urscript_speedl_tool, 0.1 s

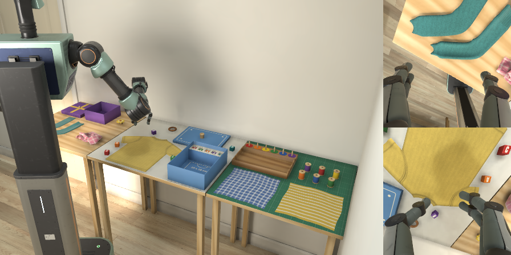R -292 871 1840, -1 100 -1, -100 -1 -5, 55, tips 0 -41 146, 12 31 147, -12 31 147. L -926 873 1963, 0 100 0, 100 0 3, 126, tips 0 75 145, 12 -74 147, -12 -74 147. Base. Camera 1819, 0 44 90, 100 0 0

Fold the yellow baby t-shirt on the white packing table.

speedl(in_tool([-0.053, 0.073, 0.046, 0.09, -0.02, -0.09]), a=5) # right
rq_move(170) # right
set_thumb([0.000, 0.046, 0.000]) # right
set_index([0.000, 0.000, 0.000]) # right
set_middle([0.000, 0.000, 0.000]) # right
speedl(in_tool([0.000, 0.000, 0.000, 0.00, 0.00, 0.00]), a=5) # left
rq_move(0) # left
set_thumb([0.000, 0.000, 0.000]) # left
set_index([0.000, 0.000, 0.000]) # left
set_middle([0.000, 0.000, 0.000]) # left
set_base([0.000, 0.000, 0.00])
